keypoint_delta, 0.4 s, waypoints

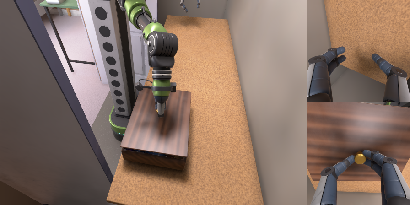R 23 508 421, 0 100 0, 2 0 100, 16, tips 0 -16 144, 12 18 147, -12 17 146. L 259 478 1308, 42 90 -8, -88 43 18, 63, tips 0 40 146, 12 -40 147, -12 -39 146. Base. Camera 1451, 0 74 67, 100 0 0

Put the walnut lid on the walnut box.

R502510495496501524496499494t500527486i500476489m500478490 L500500500496502501504498500t500500500i500500500m500500500 B500500500
